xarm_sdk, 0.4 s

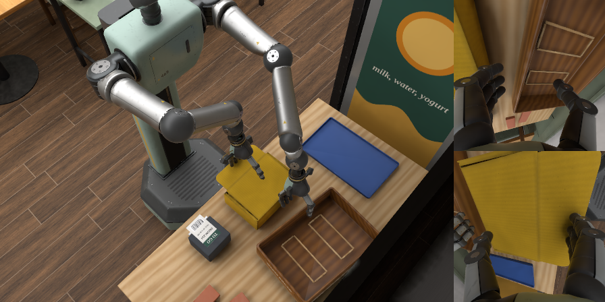R 484 1 137, 31 0 -95, -95 -1 -31, 126, tips 0 -75 145, 23 73 146, 0 73 147, -23 74 146. L 729 11 128, 28 -18 -94, 96 5 28, 85, tips 0 52 145, 23 -51 146, 0 -51 147, -23 -51 147. Base. Camera 1070 -594 1646, -40 34 -85, 71 70 -5
right.set_servo_cartesian([483.9, 0.8, 137.5, -162.1, -0.2, -89.5])
right.set_gripper_position(850)
right.move_thumb(0.0, -74.6, 144.6)
right.move_index(23.0, 73.0, 146.3)
right.move_middle(0.0, 72.8, 146.8)
right.move_ring(-23.0, 73.9, 146.2)
left.set_servo_cartesian([729.3, 11.3, 127.7, 163.6, 11.1, 90.0])
left.set_gripper_position(573)
left.move_thumb(0.0, 51.9, 145.0)
left.move_index(23.0, -51.1, 146.5)
left.move_middle(0.0, -50.8, 146.8)
left.move_ring(-23.0, -51.1, 146.7)
base.move(0.0, 0.0, 0.0)

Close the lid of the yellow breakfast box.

right.set_servo_cartesian([483.1, 1.1, 130.7, -162.0, -0.3, -89.4])
right.move_thumb(0.0, -74.3, 144.6)
right.move_index(23.0, 72.9, 146.3)
right.move_middle(0.0, 73.2, 147.0)
right.move_ring(-23.0, 72.9, 146.2)
left.set_servo_cartesian([721.3, -2.7, 101.8, 163.6, 9.8, 87.5])
left.set_gripper_position(727)
left.move_thumb(0.0, 64.3, 145.1)
left.move_index(23.0, -63.1, 146.6)
left.move_middle(0.0, -63.1, 146.9)
left.move_ring(-23.0, -63.1, 146.8)
